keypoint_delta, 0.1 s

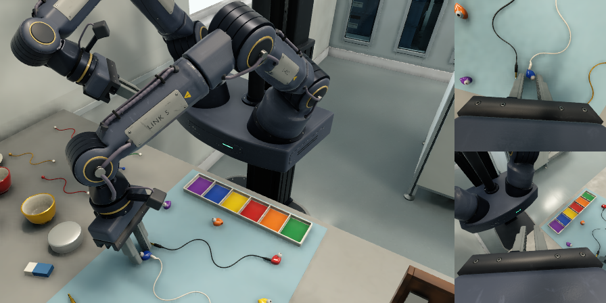R -182 385 685, 72 64 25, 32 0 -95, 14. L -163 566 421, 19 98 -3, -35 4 -93, 24. Camera 581, 0 61 79, 100 -1 0

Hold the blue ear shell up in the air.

R500500500 L500500500509499522492501478
